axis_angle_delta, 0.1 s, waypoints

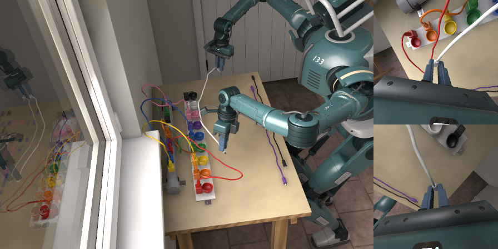R 435 -296 142, 13 3 -99, 75 -66 8, 12. L 498 201 139, 19 16 -97, -54 -81 -24, 12. Base. Camera 601 1213 1182, 1 -74 -67, -99 9 -11

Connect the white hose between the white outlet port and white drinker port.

right position: 2.6 -0.5 0.5; rotation: 0.73 -0.36 -0.58 8.6; gripper: 0.0
left position: 2.3 -4.9 0.4; rotation: -0.56 -0.55 0.62 9.7; gripper: 0.0
base: 0.0 0.0 0.0
